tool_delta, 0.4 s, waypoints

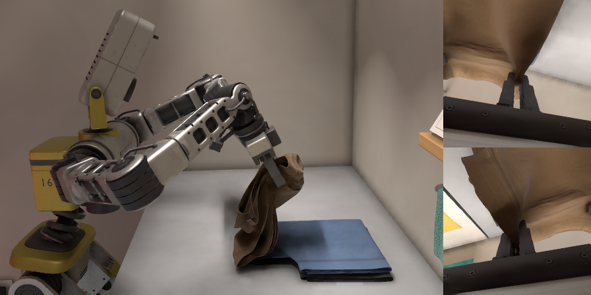R 112 367 1152, 45 89 10, -3 -9 100, 8. L 118 368 1293, 64 75 -18, 13 12 98, 10. Base. Camera 1350, -1 24 97, 100 4 0

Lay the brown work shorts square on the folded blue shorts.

R482495554501499501496 L496510556497500501495 B500500500
